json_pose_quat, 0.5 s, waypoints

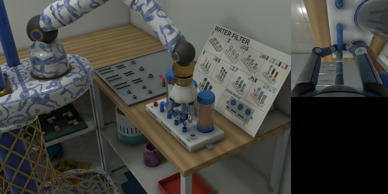R 396 -437 80, 2 1 -100, 88 -47 1, 7, tips 0 -10 146, 11 6 146, -11 6 146. Base. Camera -135 -1278 782, 36 77 -52, 89 -45 -6
{"arm": {"position": [0.396, -0.437, 0.080], "rotation": [0.000, 0.858, 0.513, 0.011], "gripper": 0.007, "thumb": [0.000, -0.010, 0.146], "index": [0.011, 0.006, 0.146], "middle": [-0.011, 0.006, 0.146]}, "base": [0.000, 0.000, 0.000]}

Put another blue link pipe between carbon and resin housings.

{"arm": {"position": [0.396, -0.437, 0.065], "rotation": [0.001, 0.858, 0.513, 0.011], "gripper": 0.000, "thumb": [0.000, -0.004, 0.142], "index": [-0.001, 0.001, 0.140], "middle": [0.000, 0.001, 0.140]}}
